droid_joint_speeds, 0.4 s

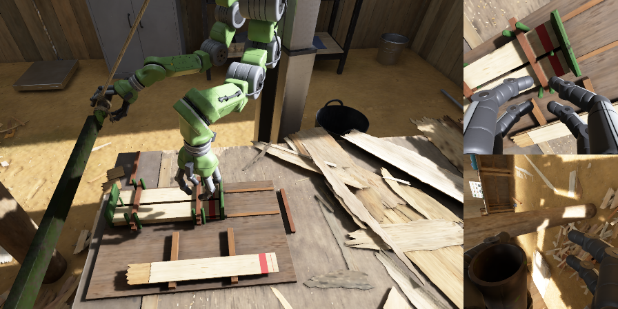R joints -29 -14 40 77 133 59 19, 611 -14 818, 87 4 -50, -50 -2 -87, 73, tips 18 -46 147, 18 42 146, -18 42 146, -18 -45 146. L joints 51 -12 82 42 124 148 30, 355 511 856, 6 -5 -100, -76 65 -8, 18, tips 18 17 147, 18 -17 147, -18 -17 146, -18 17 146. Torso joints 618. Base. Camera 413 994 1438, -21 -69 -69, -95 30 0

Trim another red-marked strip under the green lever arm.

[0.00, 0.00, 0.00, 0.00, 0.00, 0.00, 0.00, 0.43, 0.000, 0.000, 0.000, 0.000, 0.000, 0.000, 0.000, 0.000, 0.000, 0.000, 0.000, 0.000, 0.15, 0.97, -0.59, -0.67, 0.27, -0.49, -1.08, 0.86, 0.000, 0.000, 0.000, 0.000, 0.000, 0.000, 0.000, 0.000, 0.000, 0.000, 0.000, 0.000, 0.000, 0.000, 0.000, 0.000]
